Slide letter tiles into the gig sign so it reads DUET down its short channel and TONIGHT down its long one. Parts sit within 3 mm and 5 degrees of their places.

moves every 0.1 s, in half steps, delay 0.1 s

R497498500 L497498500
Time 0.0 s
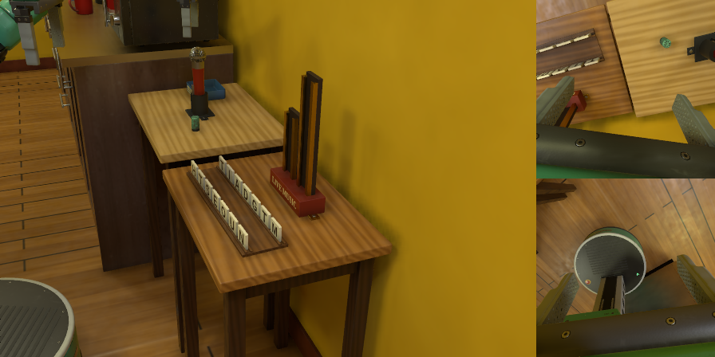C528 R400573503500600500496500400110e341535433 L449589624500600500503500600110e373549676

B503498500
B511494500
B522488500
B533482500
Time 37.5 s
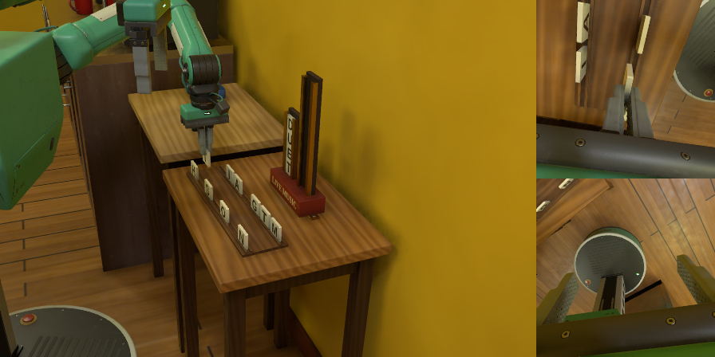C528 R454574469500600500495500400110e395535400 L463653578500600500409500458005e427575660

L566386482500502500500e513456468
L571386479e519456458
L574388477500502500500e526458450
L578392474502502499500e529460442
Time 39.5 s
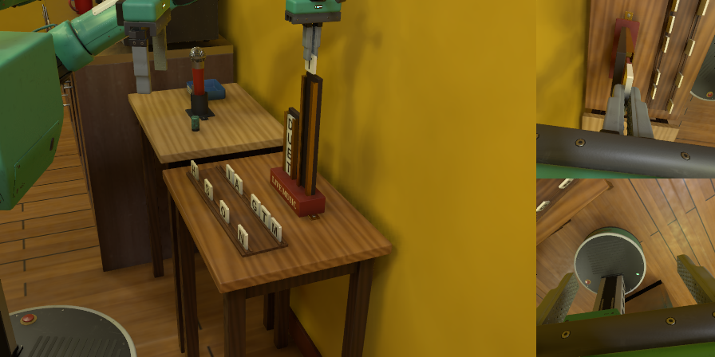C528 R454574469500600500495500400110e395535400 L523588560500600501407500463005e447554609

L498512501500498500500
L498518501
L498520501
L498522501
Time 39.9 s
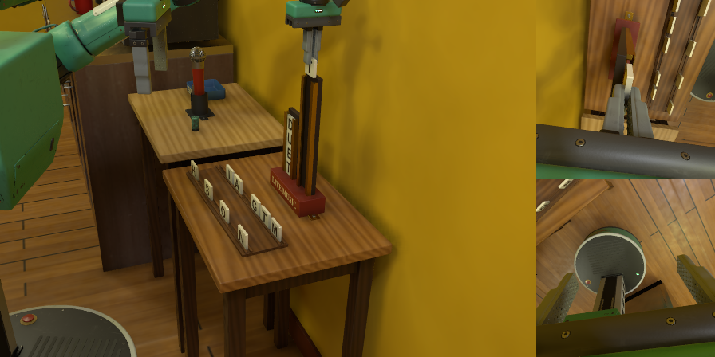C528 R454574469500600500495500400110e395535400 L524591559500600501407500462005e448555610

L498520504
L497516503
L498510501
hold
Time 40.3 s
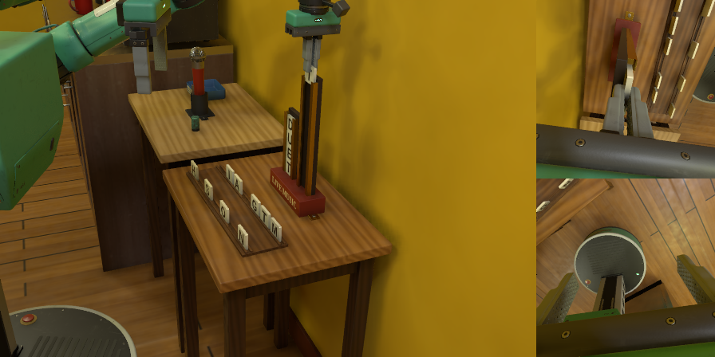C528 R454574469500600500495500400110e395535400 L524595560500600501407500462005e448557611

hold
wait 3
L496498501
hold
hold
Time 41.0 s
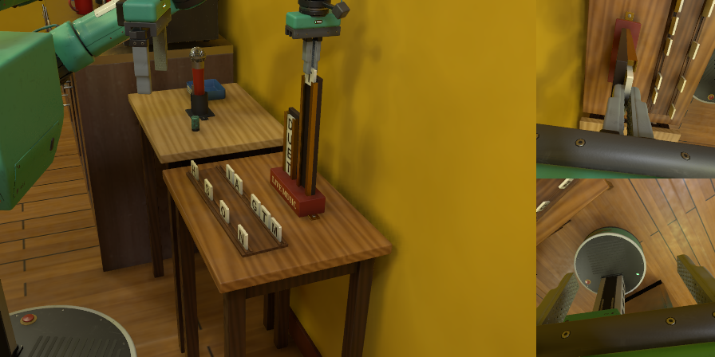C528 R454574469500600500495500400110e395535400 L524596560500600501407500462005e448557612

hold
L496498501499500498519
hold
L497498503500500500500
hold
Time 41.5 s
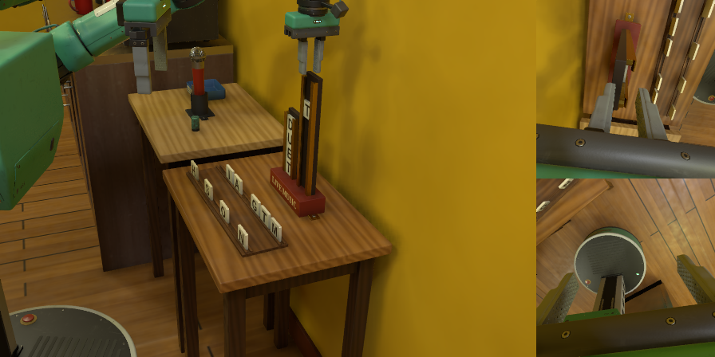C528 R454574469500600500495500400110e395535400 L523596560500600500407500462024e448557612

L498494501
L497484500
L488480502
L475484505
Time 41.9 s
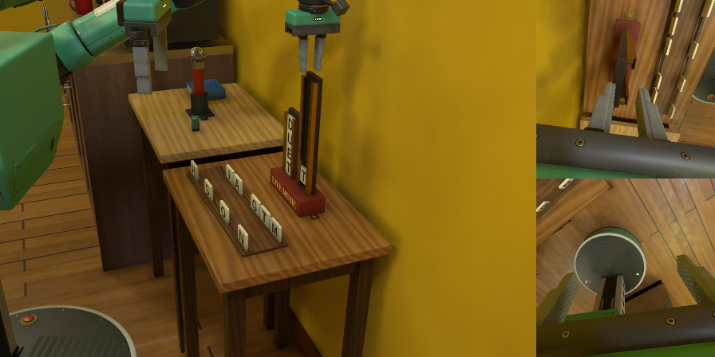C528 R454574469500600500495500400110e395535400 L524594560500600500407500462024e448557612

L461492509500502500500e485486528
L448502512e479488544
L436516517e475496557
L429532521e473506567
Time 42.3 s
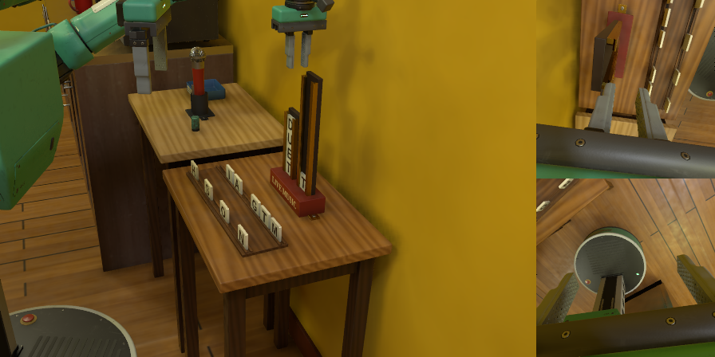C528 R454574469500600500495500400110e395535400 L515593561500600501407500463024e444554618

L425546526e471512571
L421560530e471518574
L419570534e471524574
L419578534e469530573
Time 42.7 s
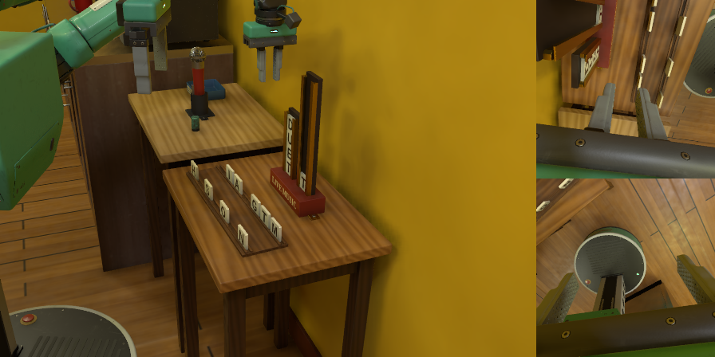C528 R454574469500600500495500400110e395535400 L501603566501600501407501463024e438556634

L419586537e468536568
L420592538e467540567
L421596540498498501500e468542561
L423596539e467540557
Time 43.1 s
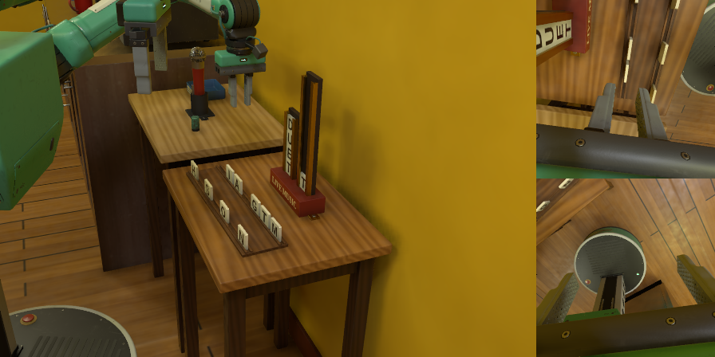C528 R454574469500600500495500400110e395535400 L482624575500600500407501463024e430563650

L424596537500498500500
L427594538501498502500
L433592535501498502500
L439586533500498500500
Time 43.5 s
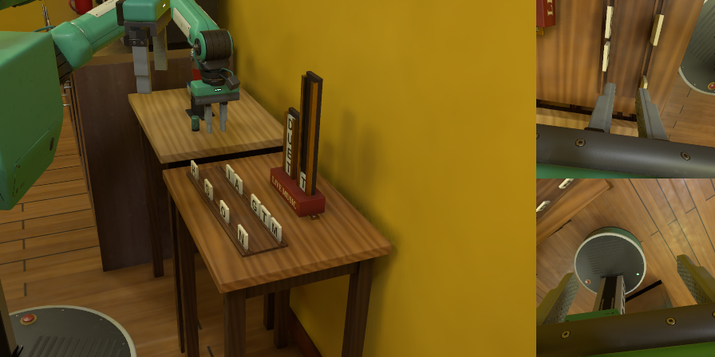C528 R454573469500600500495500400110e395535400 L467645583500600500408500461024e423572662

L443578529500498500500
L449568527500498500500e476532525
L458556522e481524518
L469544516500498500500e487520513
